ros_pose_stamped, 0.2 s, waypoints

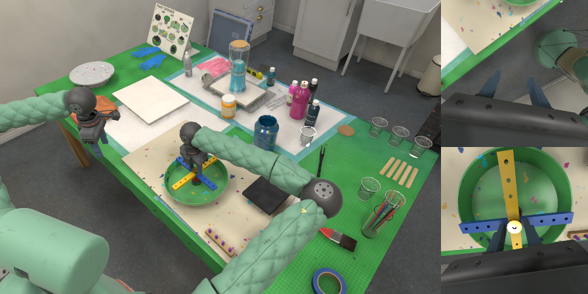R 672 4 130, 1 0 -100, -26 -97 0, 37. L 497 280 317, 0 -1 -100, -92 -39 0, 57. Base. Camera 8 -401 1061, 64 28 -72, 40 -92 0
right_pose: {position: {x: 0.6722, y: 0.0036, z: 0.1296}, orientation: {x: -0.991, y: 0.132, z: -0.003, w: 0.000}}
right_gripper: {position: 0.0372}
left_pose: {position: {x: 0.4972, y: 0.2805, z: 0.3170}, orientation: {x: 0.834, y: -0.551, z: 0.002, w: 0.002}}
left_gripper: {position: 0.0572}
base: {forward: 0.0000, left: 0.0000, turn_left: 0.000}

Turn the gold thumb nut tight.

right_pose: {position: {x: 0.6723, y: 0.0041, z: 0.1292}, orientation: {x: -0.995, y: -0.095, z: -0.005, w: -0.003}}
left_pose: {position: {x: 0.4972, y: 0.2804, z: 0.3170}, orientation: {x: 0.834, y: -0.551, z: 0.002, w: 0.001}}
